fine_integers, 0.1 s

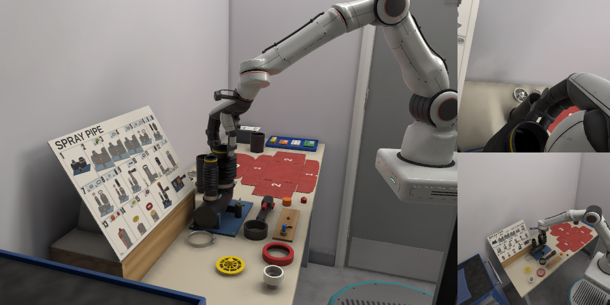R 726 56 217, 1 0 -100, 63 -78 0, 63, tips 19 22 176, 34 107 177, 8 106 177, -14 61 79, -31 60 72. Base. Camera 573 1182 586, 11 -94 -32, -99 -12 1
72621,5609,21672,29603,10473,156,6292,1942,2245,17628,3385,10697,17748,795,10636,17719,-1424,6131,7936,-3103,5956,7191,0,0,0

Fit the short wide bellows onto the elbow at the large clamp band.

72542,5654,21102,29656,10516,59,6607,1933,2107,17624,3390,10941,17745,794,10884,17719,-1445,6169,7894,-3043,5952,7192,5,4,0
